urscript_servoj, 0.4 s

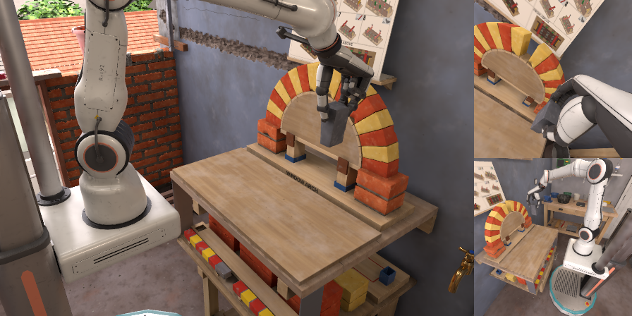R joints 29 5 100 12 51 -56, 610 -205 351, 1 0 -100, 100 0 1, 50, tips 22 31 176, 34 102 178, 9 102 178, -14 61 79, -31 59 72. Torso joints 538. Base. Camera -155 -823 709, 52 72 -46, 81 -58 -1
servoj([0.5088, 0.0804, 1.7529, 0.2102, 0.8964, -0.9804])
rq_move(162)
set_thumb([0.022, 0.031, 0.176])
set_index([0.034, 0.102, 0.178])
set_middle([0.009, 0.102, 0.178])
set_ring([-0.014, 0.061, 0.079])
set_little([-0.031, 0.059, 0.072])
set_torso([0.538])
set_base([0.000, 0.000, 0.0000])

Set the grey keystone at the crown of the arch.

servoj([0.3739, 0.0956, 1.5407, 0.0134, 1.0579, -0.7689])
rq_move(190)
set_thumb([0.025, 0.065, 0.167])
set_index([0.032, 0.084, 0.174])
set_middle([0.009, 0.085, 0.173])
set_ring([-0.014, 0.062, 0.079])
